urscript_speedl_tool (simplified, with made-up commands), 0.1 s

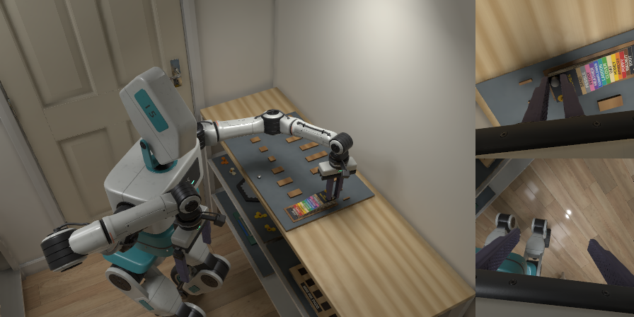R -156 1059 732, 0 100 0, -39 0 -92, 128. L 318 1247 1134, 0 100 0, -97 0 -24, 21. Base. Camera 1308, -2 68 74, 100 3 0

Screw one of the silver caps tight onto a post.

right: speedl(in_tool([0.000, 0.000, 0.000, 0.00, 0.00, 0.00]), a=5)
right: rq_move(0)
left: speedl(in_tool([-0.001, 0.000, 0.000, 0.01, 0.04, -2.19]), a=5)
left: rq_move(213)
set_base([0.000, 0.000, 0.00])
